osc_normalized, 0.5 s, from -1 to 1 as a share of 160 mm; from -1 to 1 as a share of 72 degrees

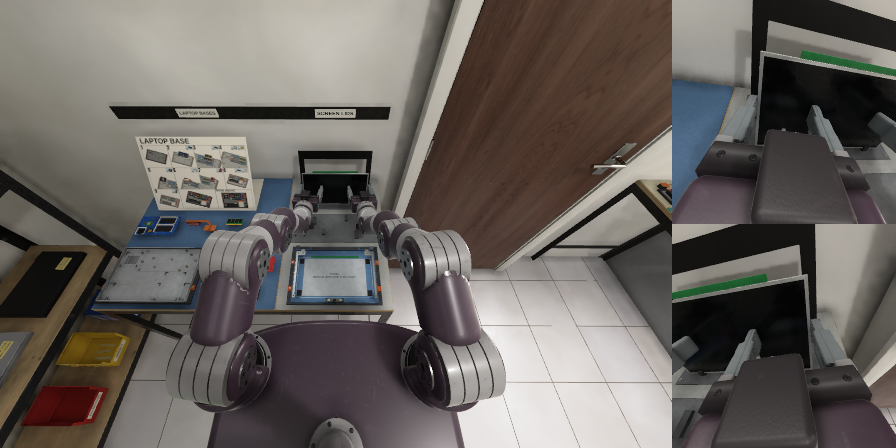R 715 -95 92, 97 11 -24, 11 -99 -2, 73. L 716 100 92, 96 -13 -24, -12 -99 3, 73. Base. Head 0 55. Camera 17 0 846, 57 0 -82, 0 -100 0

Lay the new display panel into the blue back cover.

[0.025, -0.004, 0.127, -0.001, 0.005, 0.001, -0.52, 0.025, -0.002, 0.128, 0.001, 0.002, -0.002, -0.51, 0.000, 0.000, 0.000, 0.000, 0.000]
